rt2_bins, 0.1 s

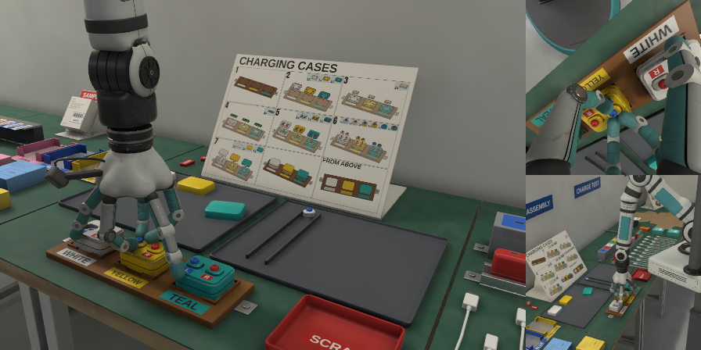R 357 182 40, 0 0 -100, 93 38 0, 13, tips 0 -14 133, 99 -32 140, 9 12 133, -9 12 133, -99 -32 139. Base. Camera 136 -395 370, 57 74 -35, 79 -61 2

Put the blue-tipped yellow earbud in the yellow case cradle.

0 128 128 128 128 128 128 233 128 126 128 128 128 128 129 130 129 128 130 128 128 128 128 128 128 128
